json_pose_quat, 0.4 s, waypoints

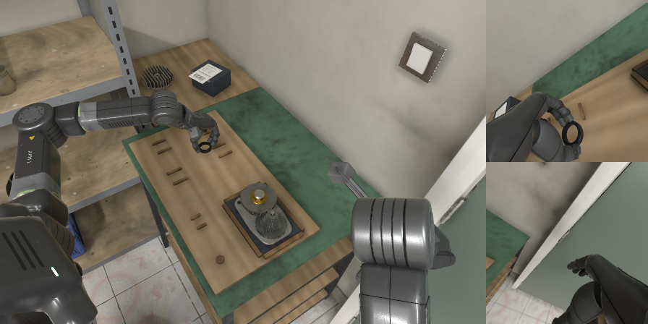R 580 -110 346, 0 0 -100, 100 0 0, 96, tips 15 -12 123, 21 106 124, 4 106 125, -13 107 122, -28 104 102. L 489 483 92, 1 0 -100, -96 -27 -1, 36, tips 15 -16 124, 24 -66 125, 6 -66 125, -10 -41 57, -22 -41 52. Base. Camera 259 -204 842, 30 58 -76, 89 -45 2
{"right": {"position": [0.580, -0.110, 0.346], "rotation": [0.001, -0.707, -0.707, 0.002], "gripper": 0.096, "thumb": [0.015, -0.012, 0.123], "index": [0.021, 0.106, 0.124], "middle": [0.004, 0.106, 0.125], "ring": [-0.013, 0.107, 0.122], "little": [-0.028, 0.104, 0.102]}, "left": {"position": [0.489, 0.483, 0.092], "rotation": [0.004, -0.795, 0.606, -0.002], "gripper": 0.036, "thumb": [0.015, -0.016, 0.124], "index": [0.024, -0.066, 0.125], "middle": [0.006, -0.066, 0.125], "ring": [-0.010, -0.041, 0.057], "little": [-0.022, -0.041, 0.052]}, "base": [0.000, 0.000, 0.000]}

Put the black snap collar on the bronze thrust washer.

{"right": {"position": [0.580, -0.109, 0.346]}, "left": {"position": [0.511, 0.385, 0.120], "rotation": [0.002, -0.795, 0.607, -0.002], "gripper": 0.021, "thumb": [0.016, -0.040, 0.120], "index": [0.022, -0.054, 0.122], "middle": [0.006, -0.056, 0.121], "ring": [-0.011, -0.042, 0.056], "little": [-0.022, -0.042, 0.051]}}
